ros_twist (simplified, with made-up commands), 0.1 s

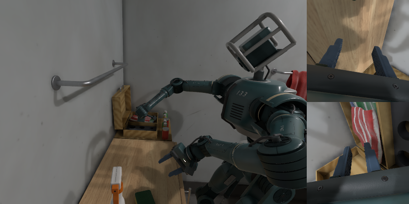R 557 -404 116, 0 -90 -43, 12 43 -90, 25. L 432 152 100, 66 -30 -69, 63 -29 72, 58. Base. Camera 513 781 585, -2 -95 -30, -100 1 3

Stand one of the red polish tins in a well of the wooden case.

right_twist: {linear: {x: -0.031, y: 0.040, z: 0.031}, angular: {x: 0.28, y: -0.07, z: -0.07}}
right_gripper: {position: 0.027}
left_twist: {linear: {x: 0.000, y: 0.000, z: 0.000}, angular: {x: 0.00, y: 0.00, z: 0.00}}
left_gripper: {position: 0.058}
cmd_vel: {linear: {x: 0.000, y: 0.000}, angular: {z: 0.00}}
